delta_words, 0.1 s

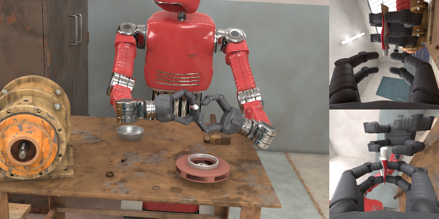R 126 376 1328, 97 -5 24, 10 97 -21, 4, tips 18 -9 129, 18 11 130, -18 9 131, -18 -7 131. L 128 362 1262, -93 -37 -6, -34 90 -28, 22, tips 18 19 131, 18 -19 131, -18 -20 131, -18 20 130. Camera 561, 1 28 96, 100 -5 0

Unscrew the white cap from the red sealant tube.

R right 1 up 2 ccw 1 tipright 3 close 4t500515490i500475481m500471476r500527477 L left 2 up 1 cw 1 tipleft 3 open 1t500500500i500500500m500500500r500500500
